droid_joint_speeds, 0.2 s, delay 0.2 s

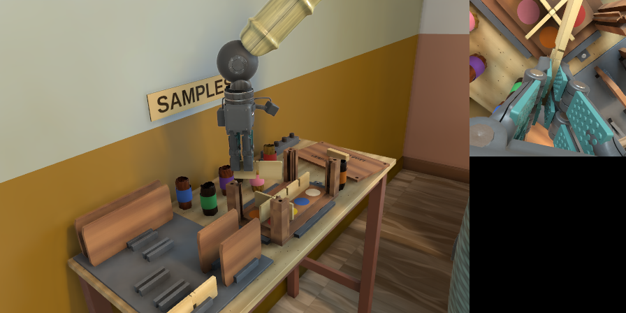R joints 148 7 30 111 -28 -47 9, 655 -18 156, 1 1 -100, -56 83 0, 5. Torso joints 504. Camera 125 539 507, 65 -65 -40, -73 -68 -6

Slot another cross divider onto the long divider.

[0.15, 0.17, -0.36, 0.14, 0.01, 0.05, 0.33, 1.00, 0.002]
